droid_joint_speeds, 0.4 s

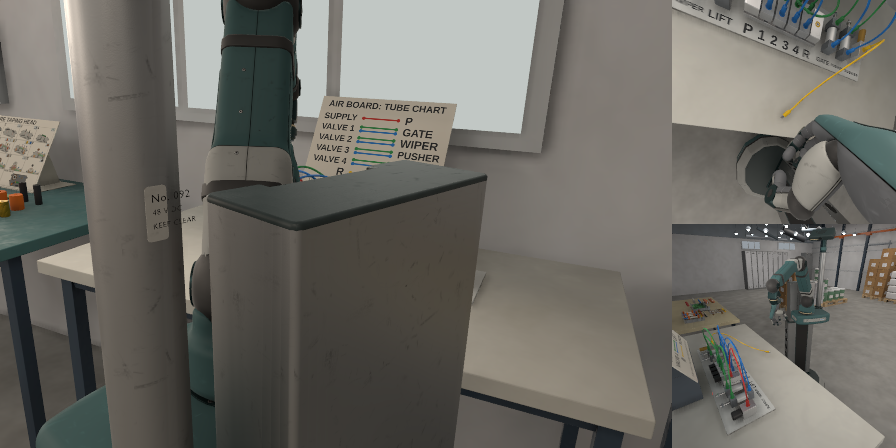R joints 45 25 88 80 60, 413 -303 240, 4 70 -71, -31 -67 -68, 9, tips 18 30 106, 18 64 108, 6 44 75. Torso joints 648. Base. Camera -344 308 502, 64 -71 -29, -73 -68 4

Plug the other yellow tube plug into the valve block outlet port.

[0.17, 0.53, -0.31, 0.28, 1.05, 0.91, 0.000, 0.000, 0.000, 0.000, 0.000, 0.000, 0.000, 0.000, 0.000, 0.000, 0.000, 0.000, 0.000]
